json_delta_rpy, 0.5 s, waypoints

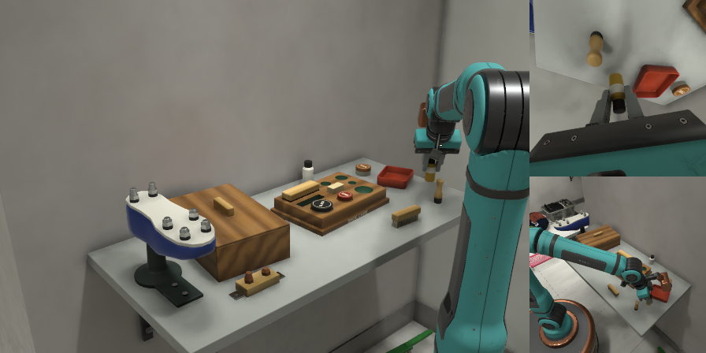R 546 -286 80, 39 -21 -89, 47 88 0, 24. Camera -588 659 640, 86 -34 -38, -38 -92 -2

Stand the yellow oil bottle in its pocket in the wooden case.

{"arm": {"position": {"x": 64.7, "y": 205.8, "z": 29.5}, "rotation": {"roll": -0.1, "pitch": 0.0, "yaw": 32.6}, "grip": 0.15}}
